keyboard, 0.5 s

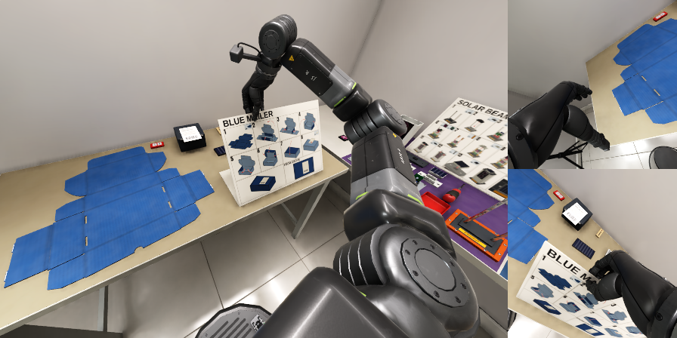R 18 264 516, 14 97 -22, -52 26 81, 0, tips 17 43 122, 22 56 125, 4 56 124, -13 57 121, -28 58 109. L -550 288 59, 0 100 0, 63 0 -77, 96, tips 15 12 123, 21 -106 124, 4 -106 125, -13 -107 122, -28 -104 102. Base. Head -40 39. Camera 1317, 5 69 72, 100 -7 0

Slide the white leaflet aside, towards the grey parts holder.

R> d7 f1 w2 thumb -1 1 0 index -1 -1 -1
